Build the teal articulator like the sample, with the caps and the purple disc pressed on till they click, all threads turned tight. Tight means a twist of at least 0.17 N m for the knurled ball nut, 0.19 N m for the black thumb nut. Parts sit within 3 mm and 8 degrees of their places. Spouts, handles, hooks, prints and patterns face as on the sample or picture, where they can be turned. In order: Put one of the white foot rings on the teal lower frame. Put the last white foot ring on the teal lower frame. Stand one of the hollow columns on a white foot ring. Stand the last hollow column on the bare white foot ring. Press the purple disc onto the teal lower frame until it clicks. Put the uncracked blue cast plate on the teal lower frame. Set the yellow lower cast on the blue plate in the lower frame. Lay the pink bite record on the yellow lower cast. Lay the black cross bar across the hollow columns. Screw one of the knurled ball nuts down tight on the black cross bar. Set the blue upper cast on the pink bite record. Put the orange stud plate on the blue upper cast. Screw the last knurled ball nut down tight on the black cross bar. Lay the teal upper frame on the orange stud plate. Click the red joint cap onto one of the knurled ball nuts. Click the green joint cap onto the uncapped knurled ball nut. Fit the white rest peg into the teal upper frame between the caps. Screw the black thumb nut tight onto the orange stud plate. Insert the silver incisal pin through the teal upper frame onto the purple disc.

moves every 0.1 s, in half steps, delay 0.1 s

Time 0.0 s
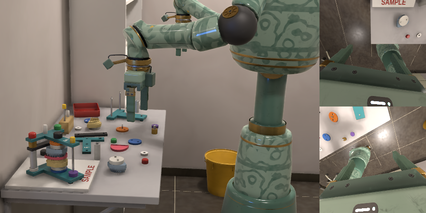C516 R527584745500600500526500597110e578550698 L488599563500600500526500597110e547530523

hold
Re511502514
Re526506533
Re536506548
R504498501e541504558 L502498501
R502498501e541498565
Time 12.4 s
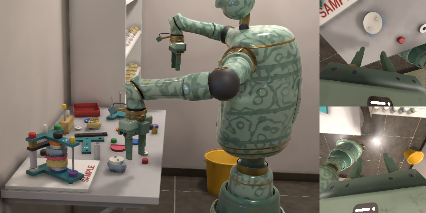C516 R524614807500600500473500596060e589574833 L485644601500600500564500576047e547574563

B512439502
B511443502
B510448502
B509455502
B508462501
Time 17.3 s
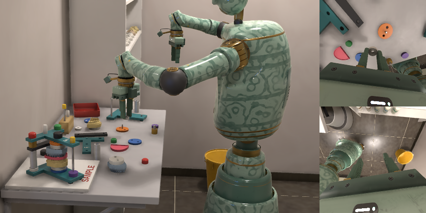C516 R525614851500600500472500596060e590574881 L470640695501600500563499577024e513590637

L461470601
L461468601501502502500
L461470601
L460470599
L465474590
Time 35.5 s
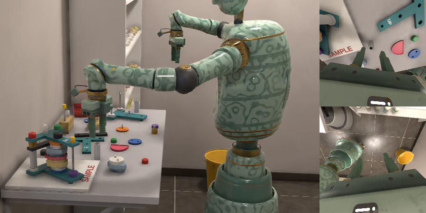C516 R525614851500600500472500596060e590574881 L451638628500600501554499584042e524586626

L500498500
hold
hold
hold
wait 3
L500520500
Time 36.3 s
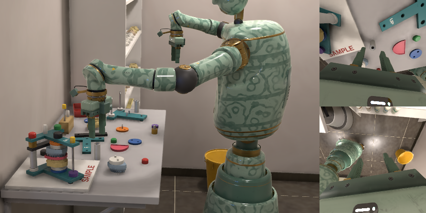C516 R525614851500600500472500596060e590574881 L451638628500600500553499585042e523586626

L502538501
L502544501
L500542500499502502500
L500536500
L502526499
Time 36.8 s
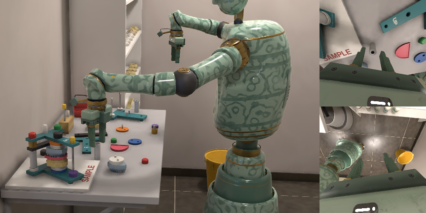C516 R525614851500600500472500596060e590574881 L451647628500600500554500584042e524589627

L502514499
hold
hold
L500498500500498500460
L500498500500498500460
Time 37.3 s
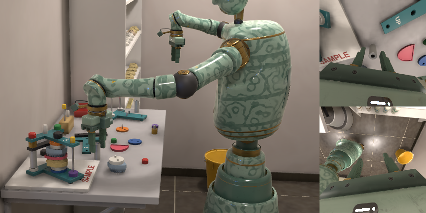C516 R525614851500600500472500596060e590574881 L451651627500600500554500584042e524590627

L500500500500500500473
hold
hold
hold
L502488507500502500500
L502478520500504500500
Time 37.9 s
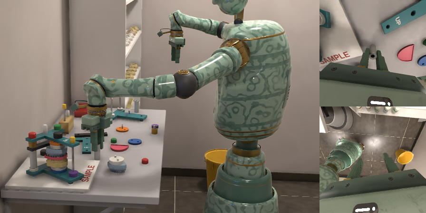C516 R525614851500600500472500596060e590574881 L451650628500600500553500585020e524590627

L503474547500510500500
L505474575500516500500
L507474594500520500500
L507474600501522498500
L508472605501524498500
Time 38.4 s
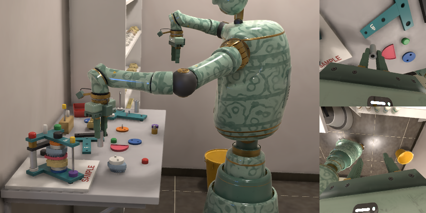C516 R525614851500600500472500596060e590574881 L452644645499600500564501577020e523589627

L508472607500524500500
L508472605500522500500
L508474605502522499500
L506474606502522499500
L506472606500522500500
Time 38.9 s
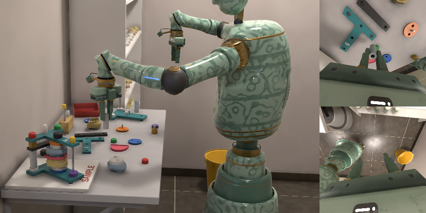C516 R525614851500600500472500596060e590574881 L454637674500600500579500561020e516589634

L506472604500524500500
L508472605500524500500
L509472603500522500500
L506472604502522501500
L506474604502522501500
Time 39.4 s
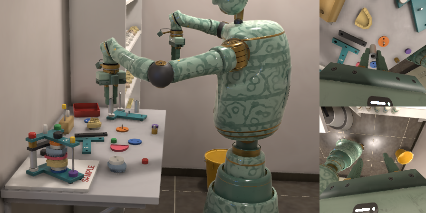C516 R525614851500600500472500596060e590574881 L456629703500600499591500542020e505587649

L506474604500522500500
L508472605500524500500
L508472605502524501500
L508476605502522501500
L508480605500522500500
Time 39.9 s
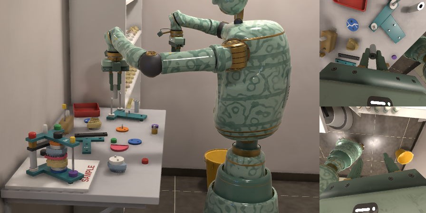C516 R525614851500600500472500596060e590574881 L458622732500600500598500522020e496582670

L506486606500522500500e493496598
L506492604501522502500e499502600
L507494596501522502500
L505494581502518501500
L504496557502512501500
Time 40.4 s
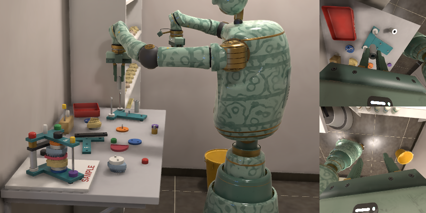C516 R525614851500600500472500596060e590574881 L459619760500600499600500501020e495580697

L502498534501508502500
L502500515
hold
hold
hold
hold
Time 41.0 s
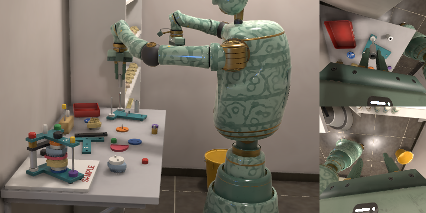C516 R525614851500600500472500596060e590574881 L460619767500600500600500496020e497580706

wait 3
L501508498
L501520496
L501522496
L501518498
L502514501
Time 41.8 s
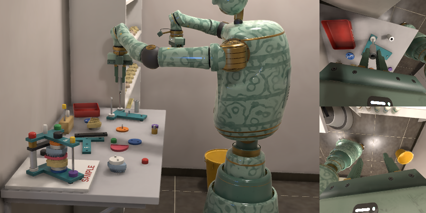C516 R525614851500600500472500596060e590574881 L460623766500600500600500496020e496582705

L502510501
L501508498
L501506498
hold
hold
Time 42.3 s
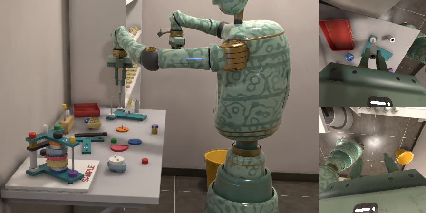C516 R525614851500600500472500596060e590574881 L460626766500600500600500496020e497584705

hold
L502518501
L502538501
L501552498
L501556498
L501552498
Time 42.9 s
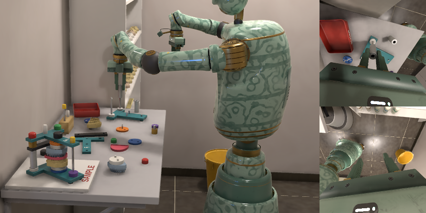C516 R525614851500600500472500596060e590574881 L460633766500600500600500496020e497588705

L500544500500500500500
L500530500
L500516500
L502506499
hold
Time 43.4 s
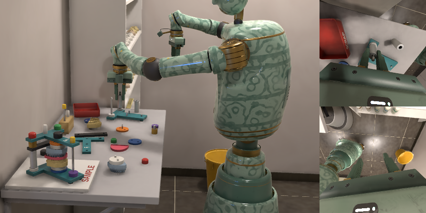C516 R525614851500600500472500596060e590574881 L460644766500600500600500496020e499594705

hold
hold
L500500500500500500514
hold
hold
hold
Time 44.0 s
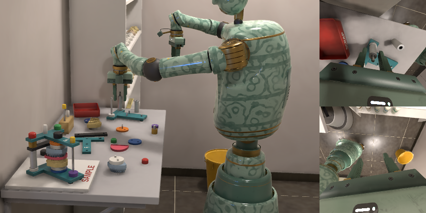C516 R525614851500600500472500596060e590574881 L460644766500600500600500496034e499595705

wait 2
L501478498
L501456498
L502442499
L510438503500498500508
L540452514500484500500
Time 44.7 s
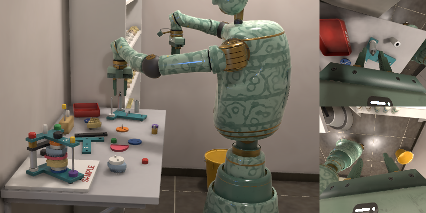C516 R525614851500600500472500596060e590574881 L460636766500600500600500496034e497590705

L570476523500472500500
L576510525501470498500
L566538522501474498500
L547540516499482498500
L529528509501490498500
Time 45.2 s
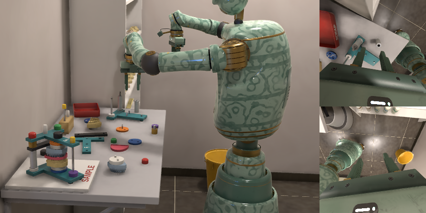C516 R525614851500600500472500596060e590574881 L475634771499600500599500517042e497588703

L513512504500494500500
L504504499500498500500
hold
hold
hold
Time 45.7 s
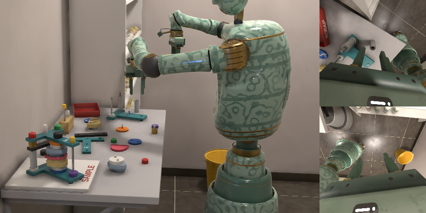C516 R525614851500600500472500596060e590574881 L479638773500600500598500522042e497590703

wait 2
L502518501
L502538501
L501546498
L501542498
L500534500
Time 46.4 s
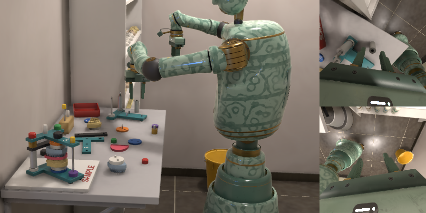C516 R525614851500600500472500596060e590574881 L479644773500600500598500522042e498595703

L502526501
L502516501
hold
hold
L501498498500500500460
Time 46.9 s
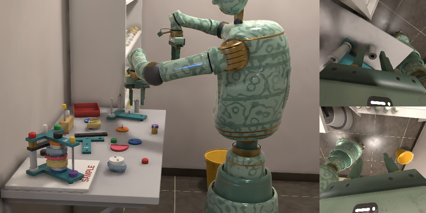C516 R525614851500600500472500596060e590574881 L479651773500600500598500522042e499598703

L501498498500500500460
L500498500500500500473
hold
hold
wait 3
L499484496e499498498
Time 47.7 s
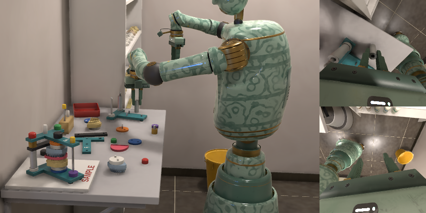C516 R525614851500600500472500596060e590574881 L479651773500600500598500522019e499598703

L493468489
L479450473500504500500
L465434456500506500500
L454426444500506500500
L448426438500508500500
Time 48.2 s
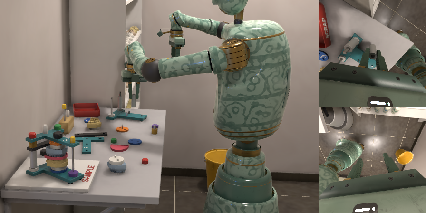C516 R525614851500600500472500596060e590574881 L474640767500600500598500520019e497593699

L443430433498508499500
L442434430498508499500
L443446433500508500500
L449460441500508500500
L461476455
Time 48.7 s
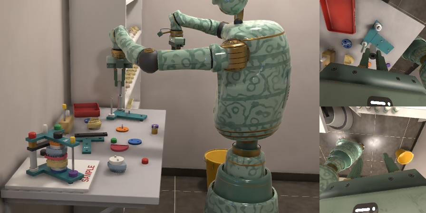C516 R525614851500600500472500596060e590574881 L459622749500600500599500512019e494582688

L477488472499504502500
L489494486499502502500
L497498495
hold
hold
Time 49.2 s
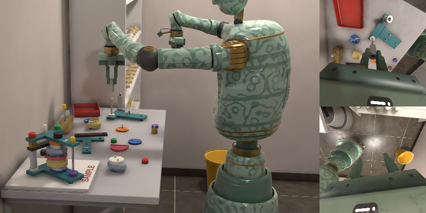C516 R525614851500600500472500596060e590574881 L452619742500600500600500509019e494580685

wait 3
L500510500
L501522498
L501524498
L501520498
L502514501
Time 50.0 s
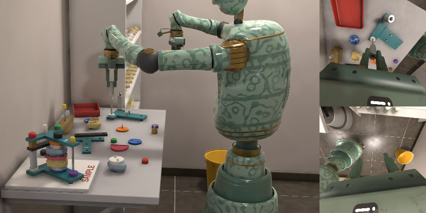C516 R525614851500600500472500596060e590574881 L452623742500600500600500509019e494583685

L500510500e501516502
L500510500
L502508501
hold
L501500498
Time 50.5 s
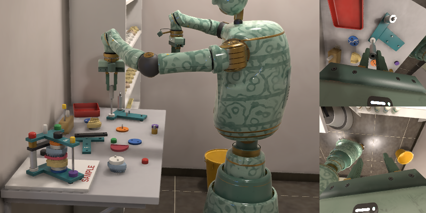C516 R525614851500600500472500596060e590574881 L452626742500600500600500509019e495586685

L501500498
hold
L502502501
L502516501
L500534500
L500550500
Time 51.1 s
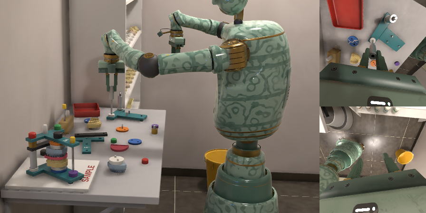C516 R525614851500600500472500596060e590574881 L452628742500600500600500509019e495587685

L502556499
L502554499
L500544500
L500530500
L501516498
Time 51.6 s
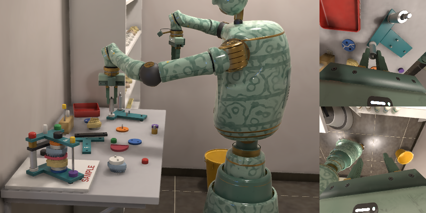C516 R525614851500600500472500596060e590574881 L452642742500600500600500509019e496596685

L502506499
hold
L500500500
hold
hold
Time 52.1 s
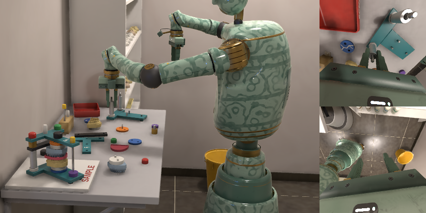C516 R525614851500600500472500596060e590574881 L452644742500600500600500509019e497597685

L500500500500500500514
hold
hold
hold
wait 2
L502478499
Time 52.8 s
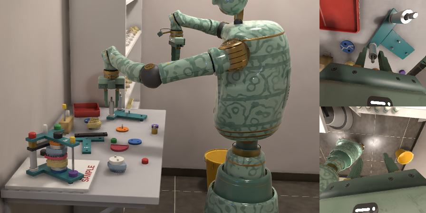C516 R525614851500600500472500596060e590574881 L452644742500600500600500509033e497597686

L502458499
L501442498
L507438496500496500516
L534450485500484500500
L564472469500472500500
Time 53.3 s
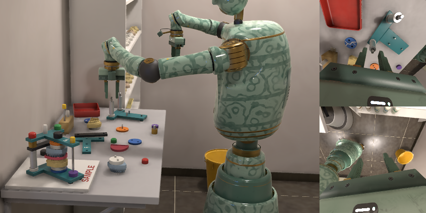C516 R525614851500600500472500596060e590574881 L453633742500600500599500510039e495590684

L582502456501462498500
L592528452501458498500
L593544453499458498500
L593548455499458498500e527522431
L593548455501456498500
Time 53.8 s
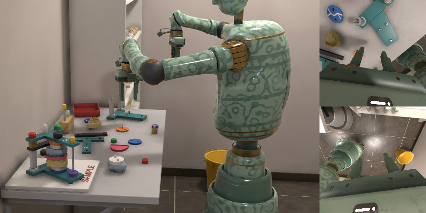C516 R525614851500600500472500596060e590574881 L474635731499600500590501543049e498589664

L593548455501458498500
L585544459499462496500
L573538466499468496500
L551528476501476498500
L532518484500484500500
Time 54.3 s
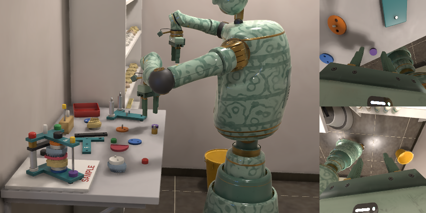C516 R525614851500600500472500596060e590574881 L496647720500600500569500572049e506593649

L515508492
L507502498
hold
hold
hold
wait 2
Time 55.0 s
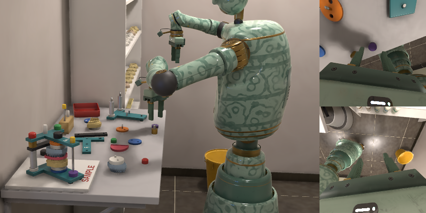C516 R525614851500600500472500596060e590574881 L501649718500600500564500577049e508594646

L500512500
L500524500
L501532498
L501532498
L500526500
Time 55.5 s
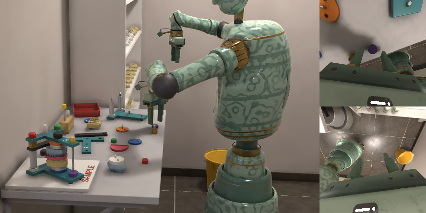C516 R525614851500600500472500596060e590574881 L501655718500600500564500577049e509597646

L500518500
L500510500
hold
hold
L502498501500500500460
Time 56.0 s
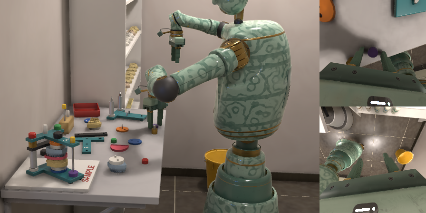C516 R525614851500600500472500596060e590574881 L500659718500600500564500577049e509600646

L502498501500500500460
L500498500500500500460
L501500498500500500490
L501500498500500500490
L502498501500500500490
hold
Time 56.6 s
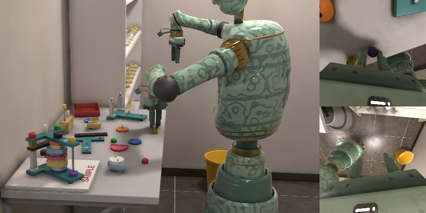C516 R525614851500600500472500596060e590574881 L501658718500600500564500577028e509600646

L500500500
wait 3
L499488504
L494476513
L481472536
L468472559
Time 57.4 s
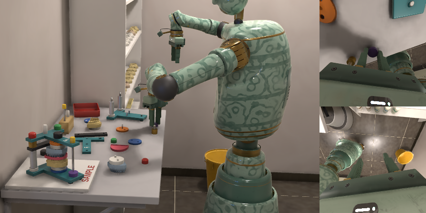C516 R525614851500600500472500596060e590574881 L500656719500600500564500577028e508598648

L459470575e463494575
L455470580
L459476575
L464482564
L475490547
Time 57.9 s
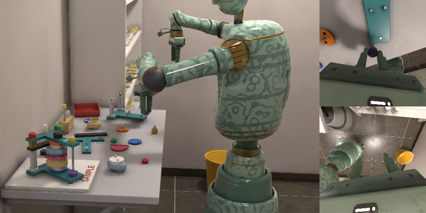C516 R525614851500600500472500596060e590574881 L489649739501600499564500577028e499595667

L485494529
L492496512
hold
hold
hold
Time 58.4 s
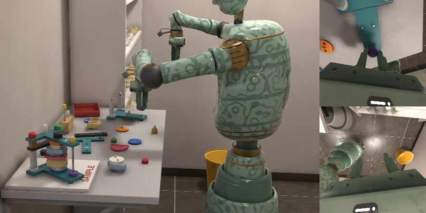C516 R525614851500600500472500596060e590574881 L485647746500600500564500577028e497595675

hold
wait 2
L501514498
L501526496
L502526499
L502520501
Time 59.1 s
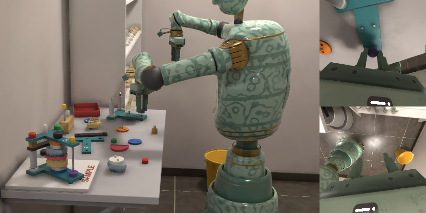C516 R525614851500600500472500596060e590574881 L485651745500600500564500577028e498596674

L502514501
L501510498
L501506498
hold
hold
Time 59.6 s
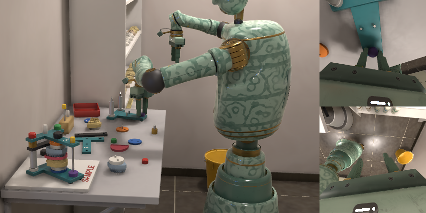C516 R525614851500600500472500596060e590574881 L485654745500600500564500577028e498599674

hold
L500504500
L500508500
L502512501
L502518501
L502522499
L502526501
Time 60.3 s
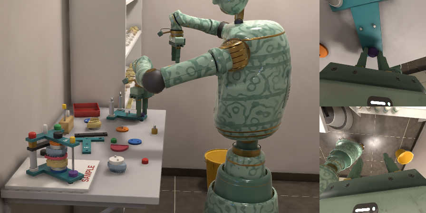C516 R525614851500600500472500596060e590574881 L485655745500600500564500577028e499599674

hold
hold
hold
L502514499
L502502499
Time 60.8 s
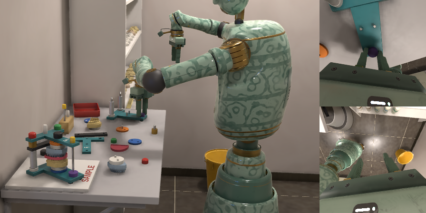C516 R525614851500600500472500596060e590574881 L485655745499600500564501577028e499599674

L502500501
hold
hold
hold
L502500501501500498513
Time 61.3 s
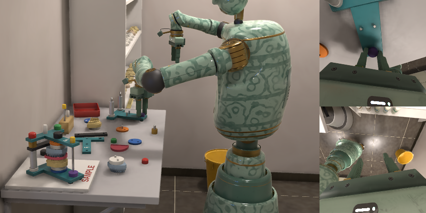C516 R525614851500600500472500596060e590574881 L485655745500600500564501577028e498599674

hold
hold
hold
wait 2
L501478498
L499460489500496500532e495480488
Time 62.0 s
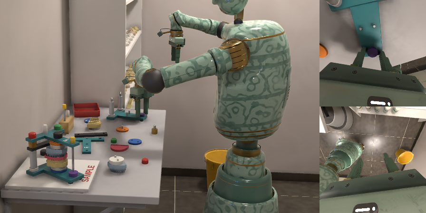C516 R525614851500600500472500596060e590574881 L486654745501600500564500577041e498599674

L498466451500482500500e504482453
L497484411500468500500
L495494390500462500500
L497500386500460500500
L496504388498460499500
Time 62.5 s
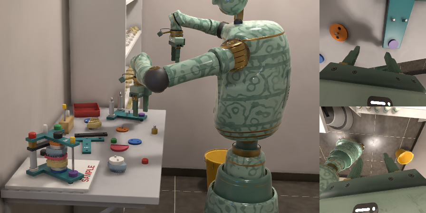C516 R525614851500600500472500596060e590574881 L484648726500600500544500590073e501594659

L496506388498460499500
L496504388500460500500
L494504388500460500500
L496504388499460498500
L495504390499462498500
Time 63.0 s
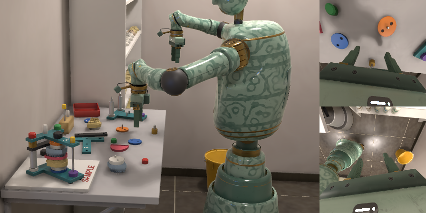C516 R525614851500600500472500596060e590574881 L483649695500600501507499600073e516590634

L496504401500464500500
L497504413499468502500
L498502437498478499500
L497500461498488499500
L497500482500494500500
